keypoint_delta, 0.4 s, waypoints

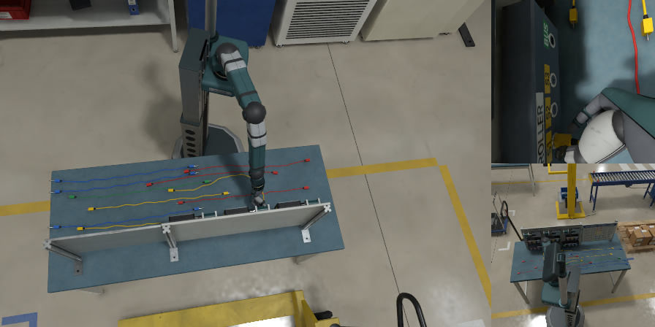R 304 1844 482, 62 39 -68, -50 86 5, 12, tips 15 28 125, 15 66 126, 6 43 71. Base. Camera 2802, 10 92 37, 99 -11 0

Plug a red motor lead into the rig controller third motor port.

R478466548515502517517492509t500502500i500498500m500501503 B500500500
